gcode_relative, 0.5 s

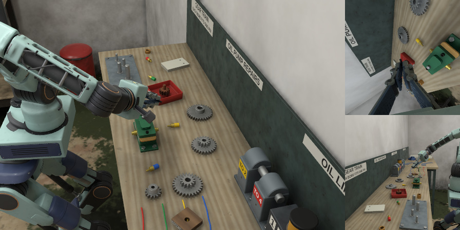R 404 -104 171, 44 73 -53, -34 -40 -85, 4. Base. Camera 387 -1051 814, 6 80 -60, 100 -8 0

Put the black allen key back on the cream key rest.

G91 G1 X-40.7 Y111.9 Z-7.4 A1.4 B34.4 C-16.1 S0.0
